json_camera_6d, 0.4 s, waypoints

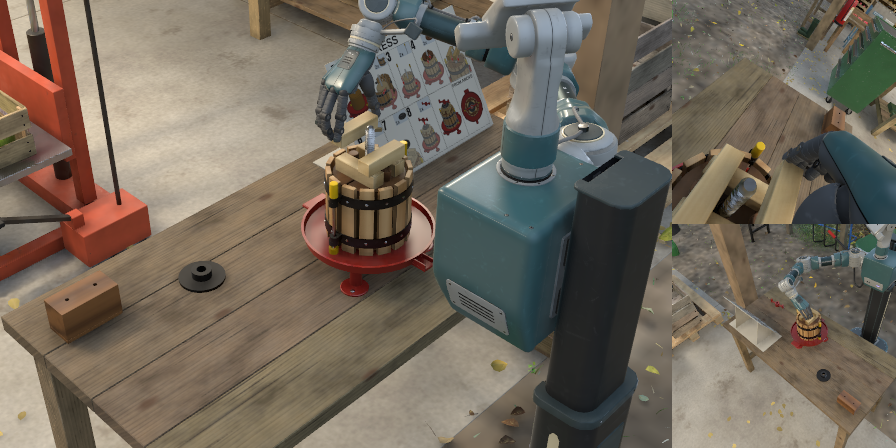R 36 -187 1878, 11 85 52, -71 43 -56, 96, tips 14 -11 123, 21 101 126, 4 100 125, -12 97 122, -28 98 106. Base. Camera 1258, 0 -80 -59
{"arm": {"position": [0.036, -0.187, 1.878], "rotation": [0.699, 0.305, -0.647, -0.707, 0.435, -0.558], "gripper": 0.096, "thumb": [0.014, -0.011, 0.123], "index": [0.021, 0.101, 0.126], "middle": [0.004, 0.100, 0.125], "ring": [-0.012, 0.097, 0.122], "little": [-0.028, 0.098, 0.106]}, "base": [0.000, 0.000, 0.000]}

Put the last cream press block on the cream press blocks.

{"arm": {"position": [0.042, -0.173, 1.880], "rotation": [0.696, 0.309, -0.648, -0.713, 0.403, -0.574], "gripper": 0.082, "thumb": [0.016, 0.018, 0.127], "index": [0.021, 0.084, 0.129], "middle": [0.004, 0.091, 0.126], "ring": [-0.012, 0.097, 0.122], "little": [-0.028, 0.098, 0.106]}, "base": [0.000, 0.000, 0.000]}
